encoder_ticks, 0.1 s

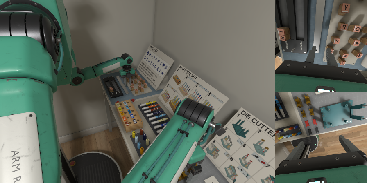R joints -4 60 -6 122 60 -98 31, 405 -424 266, 0 0 -100, 0 -100 0, 110. L joints 2 7 11 95 6 -99 80, 468 369 65, 0 0 -100, 100 0 0, 32. Torso joints 880. Base. Camera 186 -626 740, 28 76 -59, 94 -34 1
2008,2734,1984,3440,2731,933,2397,110,2071,2126,2173,3133,2122,927,2953,32,880,0,0,2048

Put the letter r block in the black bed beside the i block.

2007,2735,1984,3440,2731,933,2398,110,2154,2122,2148,3035,2105,948,2949,32,880,0,0,2048
